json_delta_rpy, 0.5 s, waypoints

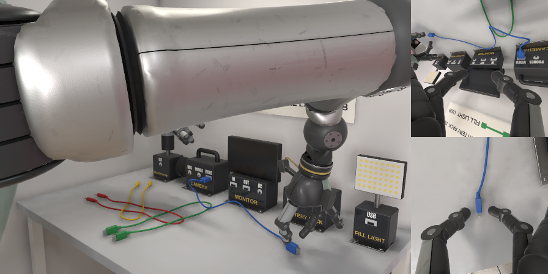R 657 -157 44, 8 25 -97, 96 -28 1, 28, tips 0 -24 145, 23 103 129, 0 22 147, -23 103 129. L 673 178 198, 35 -48 -81, 50 82 -27, 37, tips 0 29 145, 23 -102 129, 0 -27 146, -23 -103 129. Base. Camera -11 -515 395, 72 66 -20, 68 -74 0

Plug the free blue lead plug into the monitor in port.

{"right": {"position": {"x": 0.4, "y": -0.6, "z": -0.3}, "thumb": {"thumb_x": 0.0, "thumb_y": 0.3, "thumb_z": -0.1}, "middle": {"middle_x": 0.0, "middle_y": 0.1, "middle_z": -0.1}}, "left": {"position": {"x": -18.7, "y": -27.8, "z": 34.0}, "rotation": {"roll": -9.8, "pitch": 8.4, "yaw": -15.2}, "thumb": {"thumb_x": 0.0, "thumb_y": 0.2, "thumb_z": -0.2}, "index": {"index_x": 0.0, "index_y": 0.1, "index_z": 0.1}, "middle": {"middle_x": 0.0, "middle_y": -0.1, "middle_z": -0.1}, "ring": {"ring_x": 0.0, "ring_y": 0.3, "ring_z": -0.3}}}
